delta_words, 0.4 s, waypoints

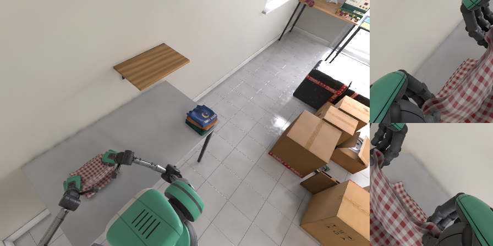R -318 1074 454, -17 98 6, -93 -18 33, 0, tips 16 41 123, 21 56 125, 4 57 125, -12 52 122, -28 54 109. L -432 1070 332, -8 98 16, 43 18 -88, 0, tips 16 -41 123, 21 -56 125, 4 -55 124, -13 -52 122, -27 -54 109. Base. Camera 1225, 9 80 59, 99 -11 0

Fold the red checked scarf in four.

R right 3 up 9 near 3 open 1t500503499i500497499m500499499r500501500l500501500 L right 2 up 9 near 2 open 1t500497499i500501499m500500499r500499500l500499500 B500500500
